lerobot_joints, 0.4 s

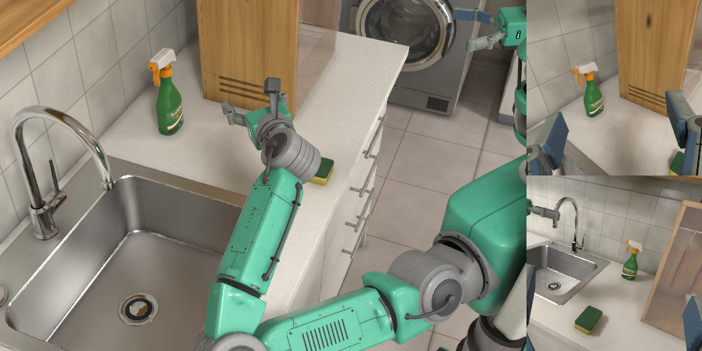R joints 144 59 77 136 68 21 67, 377 -86 1282, 54 84 -7, 84 -55 -4, 116. L joints 155 88 67 136 -109 -54 -125, 441 372 1242, 95 -25 -17, -22 -96 15, 86. Torso joints 232. Base. Camera -426 902 1983, 62 -40 -68, -54 -84 0
{"right_j1.pos": 143.6, "right_j2.pos": 59.2, "right_j3.pos": 77.5, "right_j4.pos": 136.1, "right_j5.pos": 67.7, "right_j6.pos": 20.6, "right_j7.pos": 67.2, "right_grip.pos": 100, "left_j1.pos": 155.1, "left_j2.pos": 88.4, "left_j3.pos": 67.5, "left_j4.pos": 136.4, "left_j5.pos": -109.3, "left_j6.pos": -54.2, "left_j7.pos": -124.6, "left_grip.pos": 74, "t1.pos": 232.2, "forward.pos": 0.0, "left.pos": 0.0, "turn_left.pos": 0.0}

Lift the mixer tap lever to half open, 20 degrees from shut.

{"right_j1.pos": 143.6, "right_j2.pos": 59.2, "right_j3.pos": 77.5, "right_j4.pos": 136.1, "right_j5.pos": 67.8, "right_j6.pos": 20.5, "right_j7.pos": 67.2, "right_grip.pos": 100, "left_j1.pos": 151.5, "left_j2.pos": 83.1, "left_j3.pos": 63.2, "left_j4.pos": 128.0, "left_j5.pos": -118.0, "left_j6.pos": -63.0, "left_j7.pos": -116.8, "left_grip.pos": 54, "t1.pos": 232.2, "forward.pos": 0.1, "left.pos": 0.1, "turn_left.pos": 0.0}
